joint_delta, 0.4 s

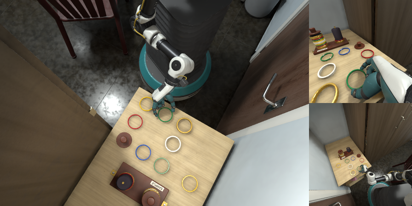R joints -12 12 117 -40 -83 129, 364 -416 21, 64 -23 -73, -34 -94 0, 41, tips 15 8 125, 15 85 126, 6 43 67, -10 41 60, -21 40 55. Torso joints 327. Base. Camera 516 -596 1080, -19 15 -97, 59 81 1

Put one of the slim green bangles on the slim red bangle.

R557648502636406528485t500504500i500496500m500501499r500501499l500501499 B500500500
